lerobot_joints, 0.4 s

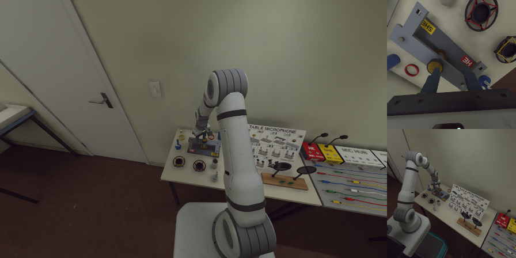R joints -11 43 105 0 32 155, 583 104 142, 1 0 -100, -58 81 0, 47. Torso joints 596. Base. Camera 4 151 848, 69 0 -72, 1 -100 0
{"j1.pos": -11.2, "j2.pos": 42.5, "j3.pos": 104.7, "j4.pos": 0.3, "j5.pos": 32.1, "j6.pos": 155.3, "grip.pos": 43, "t1.pos": 596.3, "forward.pos": 0.0, "left.pos": 0.0, "turn_left.pos": 0.0}

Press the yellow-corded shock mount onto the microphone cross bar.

{"j1.pos": -18.9, "j2.pos": 38.4, "j3.pos": 110.0, "j4.pos": 0.3, "j5.pos": 30.9, "j6.pos": 145.8, "grip.pos": 61, "t1.pos": 596.3, "forward.pos": 0.0, "left.pos": 0.0, "turn_left.pos": 0.0}
